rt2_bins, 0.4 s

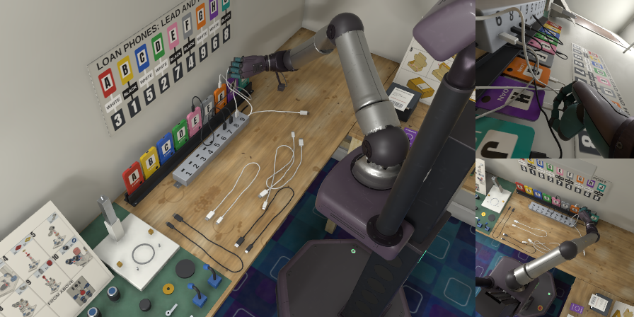R 732 -97 177, 95 19 -25, -15 97 18, 0, tips 17 41 105, 20 50 107, 6 45 63, -10 41 57, -22 42 52. Base. Camera -175 811 1168, 45 -47 -76, -72 -69 0

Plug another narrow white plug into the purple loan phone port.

0 128 128 130 128 128 128 232 128 118 130 126 141 130 128 127 135 128 128 132 128 127 133 128 128 128
